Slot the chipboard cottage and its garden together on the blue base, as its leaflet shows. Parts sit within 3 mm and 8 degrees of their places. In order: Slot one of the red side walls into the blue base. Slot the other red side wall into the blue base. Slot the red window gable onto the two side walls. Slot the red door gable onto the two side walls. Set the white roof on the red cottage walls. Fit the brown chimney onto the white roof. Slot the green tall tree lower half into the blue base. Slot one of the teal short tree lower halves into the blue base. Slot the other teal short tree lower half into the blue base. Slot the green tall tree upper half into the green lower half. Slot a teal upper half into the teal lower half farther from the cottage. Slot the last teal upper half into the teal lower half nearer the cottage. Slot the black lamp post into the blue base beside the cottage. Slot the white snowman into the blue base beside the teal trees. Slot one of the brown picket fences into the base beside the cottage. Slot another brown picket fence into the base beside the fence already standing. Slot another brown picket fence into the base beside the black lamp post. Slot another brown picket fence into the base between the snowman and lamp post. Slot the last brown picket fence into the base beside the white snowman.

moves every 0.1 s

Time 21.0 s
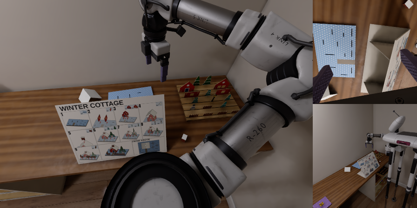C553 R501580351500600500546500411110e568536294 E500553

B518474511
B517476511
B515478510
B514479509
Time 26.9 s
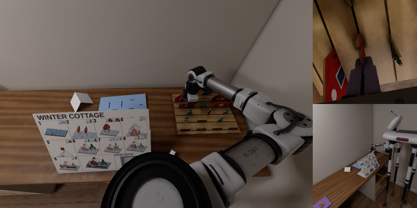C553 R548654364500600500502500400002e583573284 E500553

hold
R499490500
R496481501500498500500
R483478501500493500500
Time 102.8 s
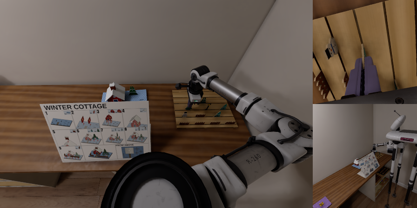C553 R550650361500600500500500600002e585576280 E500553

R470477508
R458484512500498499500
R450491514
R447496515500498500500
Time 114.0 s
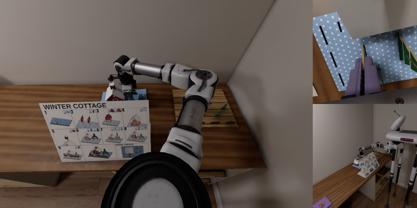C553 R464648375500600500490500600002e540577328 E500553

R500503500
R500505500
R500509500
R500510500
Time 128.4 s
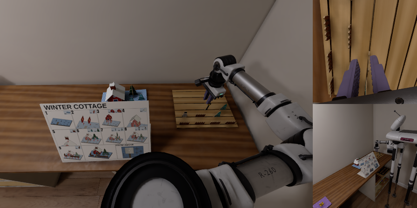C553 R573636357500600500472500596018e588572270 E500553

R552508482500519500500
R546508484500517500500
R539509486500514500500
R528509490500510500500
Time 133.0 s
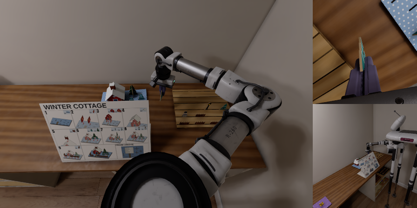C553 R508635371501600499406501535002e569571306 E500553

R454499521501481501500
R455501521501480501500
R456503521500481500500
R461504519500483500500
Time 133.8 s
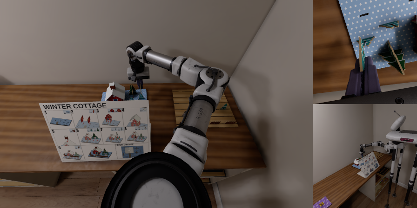C553 R479637385500600500400500492002e545573325 E500553

hold
hold
hold
R500502499
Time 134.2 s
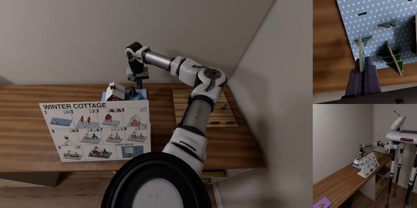C553 R478638386500600500400500491002e544574326 E500553

R500505499
R500506499
R500505500
R500505500
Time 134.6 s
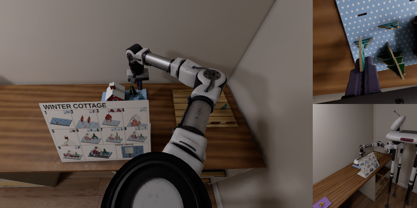C553 R478640386500600500400500491002e544574326 E500553

R500507500
R500514500501500501500
R500522500
R500531500
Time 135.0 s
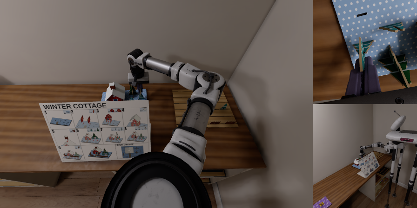C553 R478647386499600501400499491002e544577325 E500553

R499534500501500500500
R500523500
hold
hold
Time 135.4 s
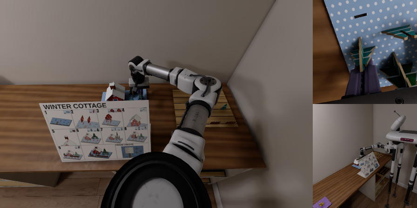C553 R478655386499600501400499491002e544582326 E500553

R501500500500500500516
hold
hold
hold
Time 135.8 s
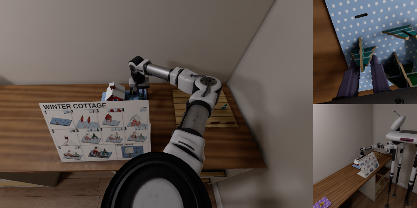C553 R478655386499600501400499491018e544582325 E500553

hold
hold
hold
hold
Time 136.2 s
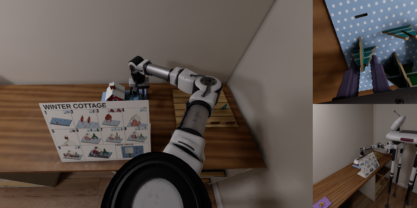C553 R478655386499600501400499491018e544582325 E500553

R499498500
R500487500
R500475500
R502464500e504484499
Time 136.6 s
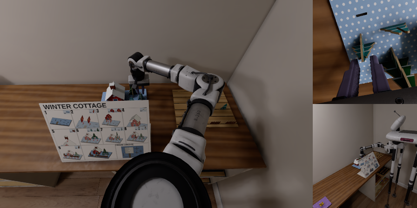C553 R478648386499600501400499491018e544579325 E500553

R505460499500502500500e507483497
R521464497500508500500e517483491
R537474494499514500500e527488483
R548483492499517500500
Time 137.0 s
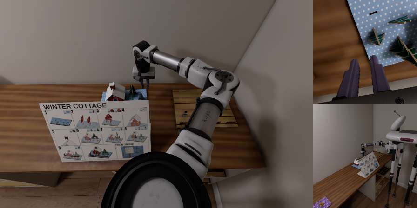C553 R488635384499600501400499504018e551573322 E500553

R551491490500518500500
R552495491500519500500
R552497491500520500500
R552499491499520500500
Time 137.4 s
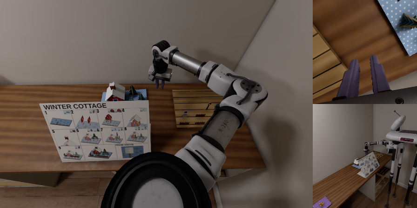C553 R510633380500600502405499532018e565571310 E500553

R552500490499519500500
R552501490499519499500
R552501490500519499500
R552502491500519500500
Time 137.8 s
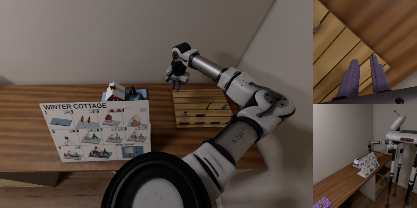C553 R532633375500600501417500556018e575570298 E500553

R552502491500519500500
R552503491500519500500
R552503491500519500500e514503474
R553504491499520500500e512506476
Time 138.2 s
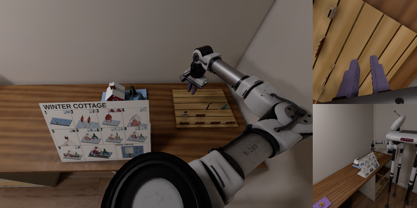C553 R553634371500600501436499577018e581570287 E500553

R552504490499520500500
R552503491500519500500
R552504491500519499500
R552504491500519499500
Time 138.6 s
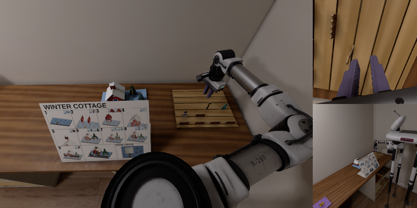C553 R575636367500600500460500592018e585572279 E500553

R552505491500519500500
R552506490500519500500
R550506491500519500500
R544506492500517500500
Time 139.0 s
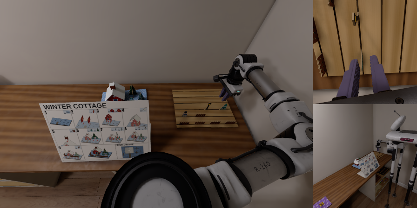C553 R596638363500600501486499599018e587573274 E500553

R537507493500514500500
R527508495499510499500
R519507497500507499500
R509504499
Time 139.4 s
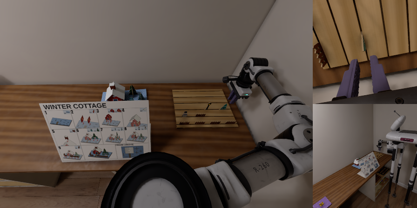C553 R607641361500600500500500600018e587575274 E500553

R504502499500501500500
R500500500
hold
hold
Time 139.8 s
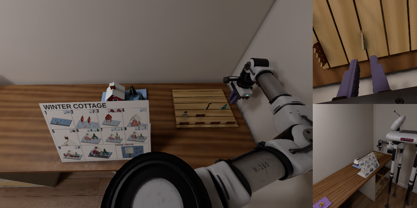C553 R607641361500600500500500600018e587575274 E500553

hold
R500508501
R500517502500499500500
R499523501
R499524500
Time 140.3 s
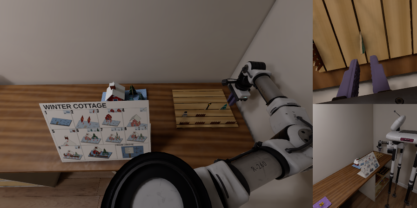C553 R607647361500600500499500600018e586578275 E500553

R500525500
R500524500
R500518500
R500509500
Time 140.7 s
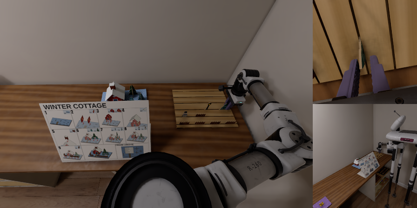C553 R607656361500600500499500600018e586582275 E500553

R500503500
hold
hold
R500500500500500500482
hold
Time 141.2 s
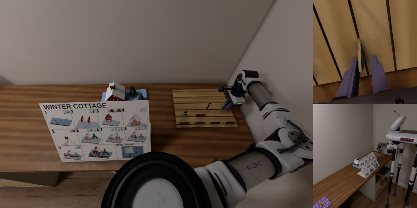C553 R607657361500600500499500600018e586583275 E500553

hold
hold
hold
hold
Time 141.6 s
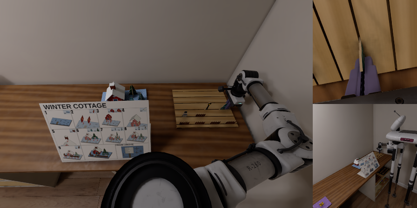C553 R607657361500600500499500600002e586583275 E500553

hold
hold
R500488500
R498475500
R492461501500497500500
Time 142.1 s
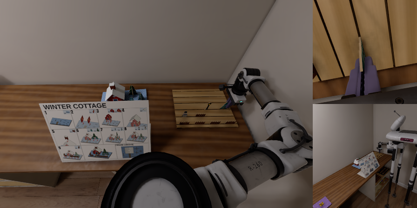C553 R606652361500600500499500600002e586580275 E500553

R483455502500494500500
R470456504500490500500
R459463505500486500500
R451473505500484500500e499488503
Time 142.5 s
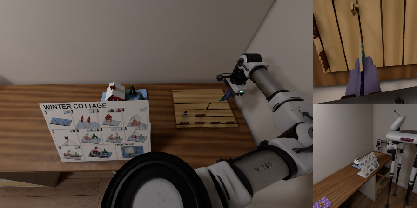C553 R595635363501600500485500599002e587571274 E500553

R447480505500482500500e498492506
R445487506500482501500e497496509
R444489507500481501500
R443495506499481501500
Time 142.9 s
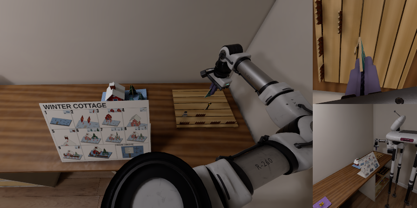C553 R572628366500600500461500592002e586568277 E500553

R443497507500481500500
R443499507500481500500
R443500506500481500500
R443502506500481501500
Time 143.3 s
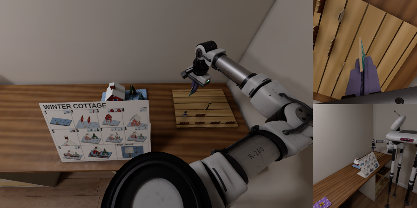C553 R549627369501600500437500578002e582567285 E500553

R443503507500481501500
R443504507500481500500
R443504506500481500500
R443505506500481500500
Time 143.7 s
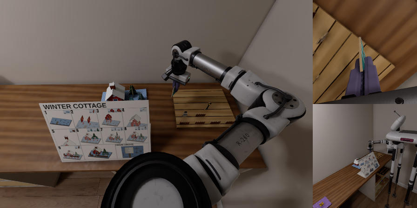C553 R525629371501600500418500557002e575567297 E500553

R443505506500481501500
R443506507500481501500e474506531
R443506507500481500500e471508532
R443506506500482500500
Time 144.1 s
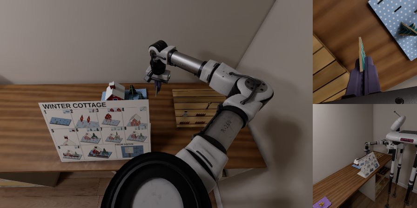C553 R501631374500600500406500533002e564570311 E500553

R444505506500482500500
R445508506500481500500
R446508507500481500500
R451509505501484501500
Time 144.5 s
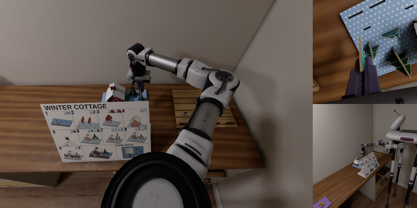C553 R478636377501600499400501507002e549573323 E500553

R459508504501487501500
R470508503500490500500
R480508502500493500500
R490506501
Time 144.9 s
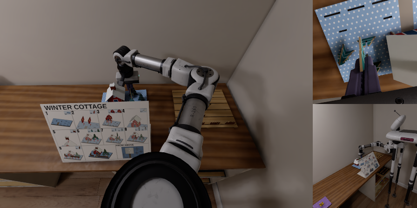C553 R465639379500600500400500491002e539574328 E500553

hold
hold
hold
R501502500
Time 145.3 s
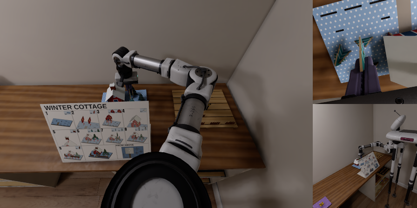C553 R464640379500600500400500491002e538575329 E500553

R501505501
R500509500
R500511500
R500517500
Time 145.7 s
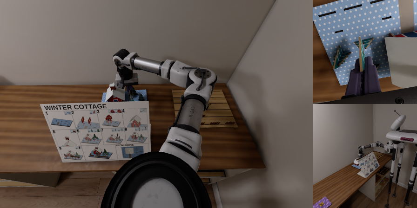C553 R464642379500600500400500491002e538576329 E500553

R500524500
R499531500
R500533500
R500523500
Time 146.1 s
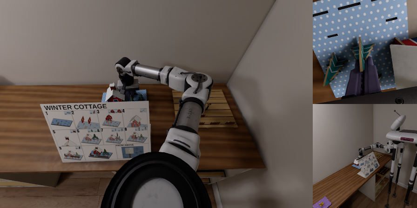C553 R464655379500600500400500491002e537582329 E500553

R500508500501500501500
hold
hold
R500501500500500500516
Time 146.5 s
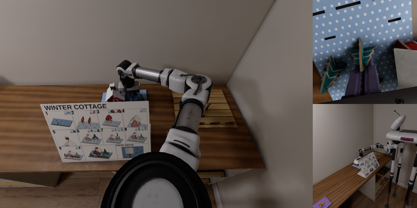C553 R464656379499600501400500491002e537583328 E500553

R500500500
hold
hold
hold
hold
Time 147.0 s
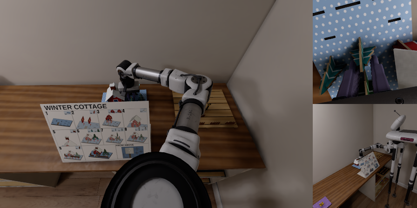C553 R464656379499600501400499491018e537583328 E500553

hold
hold
R500488500
R500475500
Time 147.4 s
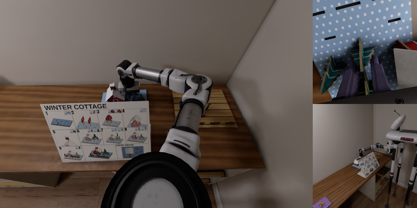C553 R464656379499600501400499491018e538582328 E500553

R501463500500501500500
R505460499500502500500
R519467497500508500500
R534477495500514500500
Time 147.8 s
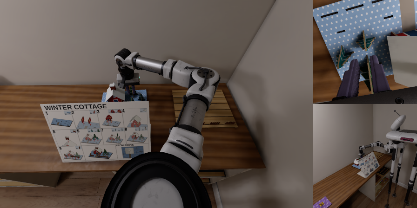C553 R467640378499600501400499495018e542574327 E500553

R543486494500518500500
R545492494499519500500e532498480
R546495494499519500500e532501478
R547497494499519500500
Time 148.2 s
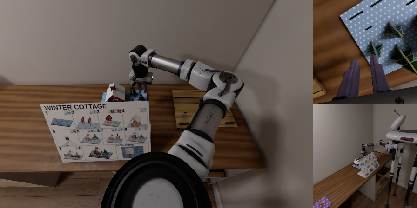C553 R485636376499600501402499522018e555573318 E500553

R546498493500519500500
R546499493500519499500
R546499493500519499500
R546500493500519500500
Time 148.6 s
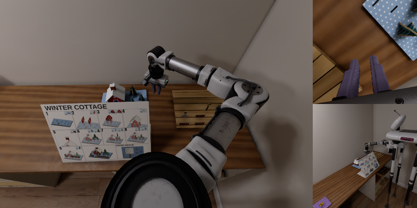C553 R505636373500600501412500548018e567572308 E500553

R546500493500519500500
R546500494499520500500
R546500494499520500500
R546500494500519500500
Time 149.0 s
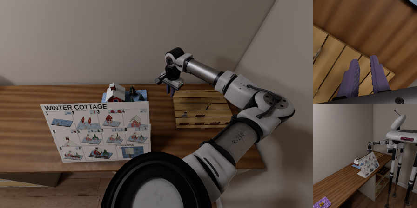C553 R524636370500600500429500570018e576571296 E500553

R546500493500519499500
R546500493500519499500
R545500493500519500500
R545500494500519500500e511503477
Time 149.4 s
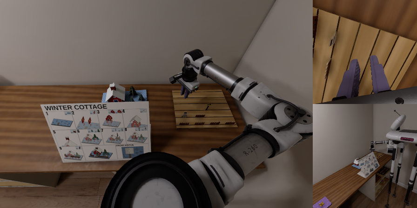C553 R543636367500600501451499587018e582571286 E500553

R546501494499519500500
R546501493499519500500
R545501493500519500500
R543503493500518500500
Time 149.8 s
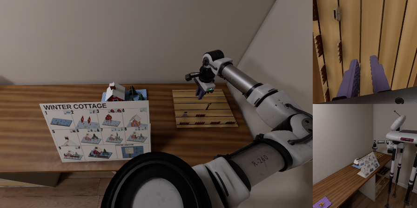C553 R562635364500600500476500597018e586570277 E500553

R539504495500516500500
R533505496500514500500
R524507497500510499500
R516507497500507499500
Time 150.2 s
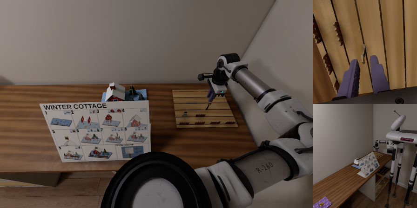C553 R576637362500600500496500600018e587571273 E500553

R508505499
hold
hold
R500499500
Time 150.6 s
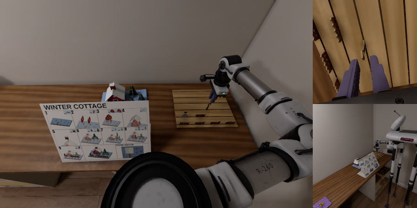C553 R578638361500600500499500600018e587572272 E500553

hold
hold
R499508500
R499515500
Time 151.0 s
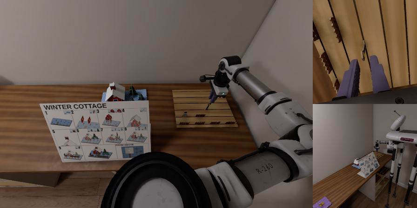C553 R578640361500600500499500600018e587572272 E500553

R499521500
R500521500
R500516500
R500508500
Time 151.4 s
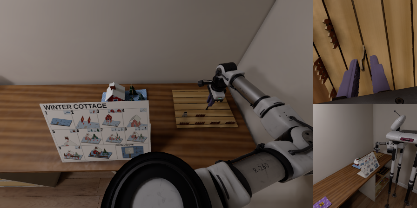C553 R578647361500600500499500600018e587576273 E500553

R500503500
hold
hold
R500500499500500500482
hold
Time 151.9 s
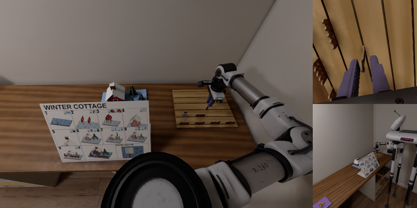C553 R578647361500600500499500600018e587576273 E500553

hold
hold
hold
hold
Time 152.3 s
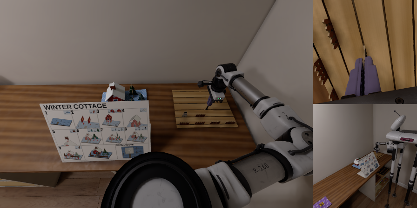C553 R578647361501600500499500600002e587576273 E500553

hold
hold
R500490500
R496480501
R482474501
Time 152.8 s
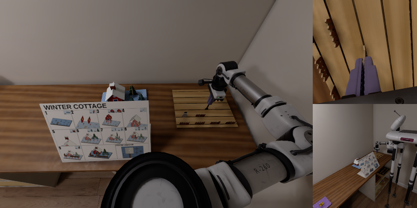C553 R577644361501600500499500600002e587574272 E500553

R465476501
R453481501500499500500e497492509
R448486501e496496512
R445490501500499501500
